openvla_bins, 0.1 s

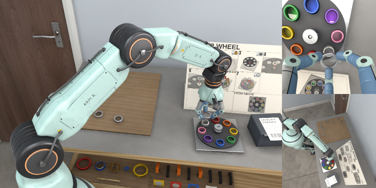R 265 79 1089, 2 78 63, -87 -30 40, 33, tips 0 -24 146, 21 12 146, -21 12 146. Base. Camera 829, -2 -78 -63

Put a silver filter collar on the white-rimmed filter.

129 132 132 128 128 128 32 128 128 128 128 128 128 128 128 128 128 128 128
